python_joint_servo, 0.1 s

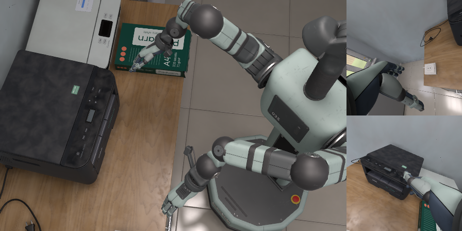R joints 147 11 -79 135 -61 5 7, 334 -452 1125, 32 40 -86, 59 -79 -15, 6, tips 49 79 70, 26 100 99, 5 95 108, -14 83 104. L joints 134 -4 56 90 55 -7 5, 539 -32 1151, 0 0 -100, -100 0 0, 81, tips 13 10 103, 18 -89 104, 3 -89 105, -11 -90 102. Torso joints 836. Camera 751 200 2501, -25 -31 -92, -78 62 1
right.servo_j([2.566, 0.197, -1.378, 2.358, -1.073, 0.081, 0.127])
right.gripper.move(0.006)
right.move_thumb(0.049, 0.079, 0.070)
right.move_index(0.026, 0.100, 0.099)
right.move_middle(0.005, 0.095, 0.108)
right.move_ring(-0.014, 0.083, 0.104)
left.servo_j([2.343, -0.075, 0.970, 1.579, 0.961, -0.121, 0.082])
left.gripper.move(0.081)
left.move_thumb(0.013, 0.010, 0.103)
left.move_index(0.018, -0.089, 0.104)
left.move_middle(0.003, -0.089, 0.105)
left.move_ring(-0.011, -0.090, 0.102)
torso.move(0.836)

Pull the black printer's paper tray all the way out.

right.servo_j([2.502, 0.251, -1.278, 2.388, -1.034, 0.243, 0.338])
right.gripper.move(0.000)
right.move_thumb(0.050, 0.079, 0.070)
right.move_index(0.026, 0.097, 0.099)
right.move_middle(0.005, 0.079, 0.110)
right.move_ring(-0.013, 0.068, 0.105)
left.servo_j([2.343, -0.074, 0.970, 1.579, 0.961, -0.121, 0.082])
